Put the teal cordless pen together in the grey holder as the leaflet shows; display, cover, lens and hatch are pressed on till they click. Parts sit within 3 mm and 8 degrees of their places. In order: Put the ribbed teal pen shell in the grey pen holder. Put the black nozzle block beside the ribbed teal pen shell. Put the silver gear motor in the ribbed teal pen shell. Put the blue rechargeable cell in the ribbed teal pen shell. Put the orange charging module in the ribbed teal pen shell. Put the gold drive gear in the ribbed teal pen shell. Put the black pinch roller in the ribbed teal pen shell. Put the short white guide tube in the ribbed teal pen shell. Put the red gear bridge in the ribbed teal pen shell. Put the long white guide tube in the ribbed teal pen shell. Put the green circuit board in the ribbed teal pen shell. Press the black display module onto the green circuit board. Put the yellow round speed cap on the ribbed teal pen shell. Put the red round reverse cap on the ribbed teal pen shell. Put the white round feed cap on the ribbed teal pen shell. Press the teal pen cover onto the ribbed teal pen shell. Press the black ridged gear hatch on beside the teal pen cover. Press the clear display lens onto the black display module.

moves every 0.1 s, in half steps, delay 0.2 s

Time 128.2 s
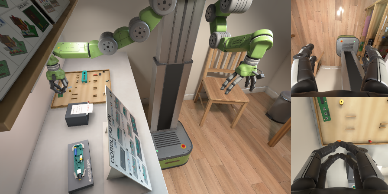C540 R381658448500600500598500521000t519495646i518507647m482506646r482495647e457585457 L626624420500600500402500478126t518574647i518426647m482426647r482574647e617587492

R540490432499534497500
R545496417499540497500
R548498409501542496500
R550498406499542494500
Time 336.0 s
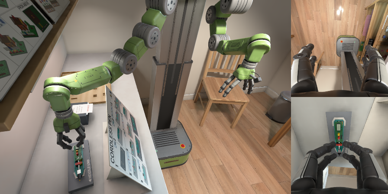C540 R431653354504599487594500535016t519484647i518516647m482516646r482484647e479590423 L624628422500600501402500479126t518574647i518426647m482426647r482574647e615590496

B438500501
B434500501
B433500501
B434500501
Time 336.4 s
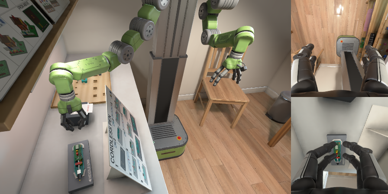C540 R427652375504599487594501535016t519484647i518516647m482516646r482484647e474590445 L620627443500600500402500479126t518574647i518426647m482426647r482574647e610590519

B436500501
B439500500
B445500500
B453500500
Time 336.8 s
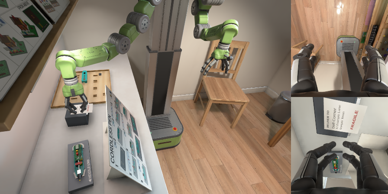C540 R420652405505599487594501535016t519484647i518516647m482516646r482484647e468590472 L613627474500600500402500478126t518574647i518426647m482426647r482574647e604590546

B462500501
B472500500
B483500500
hold
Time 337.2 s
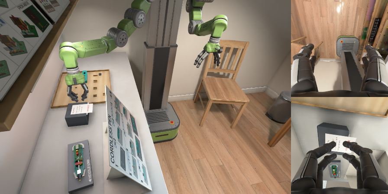C540 R416652426505599486593501536016t519484647i518516647m482516646r482484647e464590492 L608627495500600500402500478126t518574647i518426647m482426647r482574647e600590566

hold
hold
hold
hold
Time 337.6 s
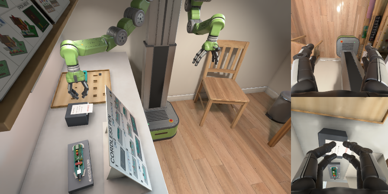C540 R415652430505599486593501536016t519484647i518516647m482516646r482484647e463590496 L608627499500600500402500478126t518574647i518426647m482426647r482574647e599590570

hold
R490500532500510500500
R480506554502522501500
R469514573503530499500
